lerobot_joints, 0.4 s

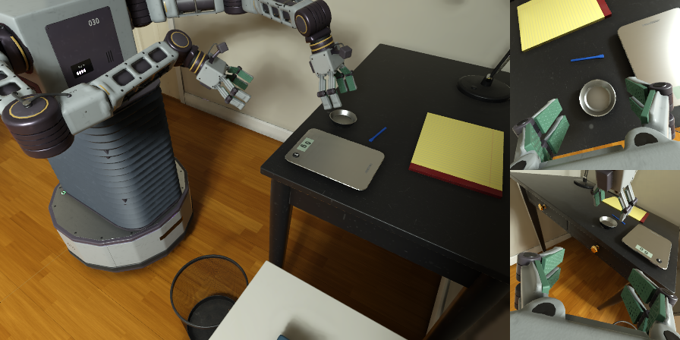R joints 85 16 -86 110 -146 70 -109, 563 174 830, 72 42 -55, 50 -86 -1, 101. L joints 97 41 -91 70 79 -69 31, 810 299 831, 51 0 -86, -1 -100 0, 101. Torso joints 84. Camera 1074 -563 1335, -40 62 -67, 84 55 1
{"right_j1.pos": 85.3, "right_j2.pos": 16.3, "right_j3.pos": -85.8, "right_j4.pos": 110.2, "right_j5.pos": -145.7, "right_j6.pos": 70.5, "right_j7.pos": -108.8, "right_grip.pos": 91, "left_j1.pos": 97.5, "left_j2.pos": 41.0, "left_j3.pos": -91.2, "left_j4.pos": 69.9, "left_j5.pos": 78.6, "left_j6.pos": -68.7, "left_j7.pos": 30.9, "left_grip.pos": 90, "t1.pos": 84.1}

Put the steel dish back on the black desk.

{"right_j1.pos": 85.3, "right_j2.pos": 16.2, "right_j3.pos": -85.8, "right_j4.pos": 110.1, "right_j5.pos": -145.7, "right_j6.pos": 70.5, "right_j7.pos": -108.8, "right_grip.pos": 91, "left_j1.pos": 100.7, "left_j2.pos": 42.4, "left_j3.pos": -88.7, "left_j4.pos": 72.4, "left_j5.pos": 79.4, "left_j6.pos": -74.1, "left_j7.pos": 31.0, "left_grip.pos": 90, "t1.pos": 84.0}
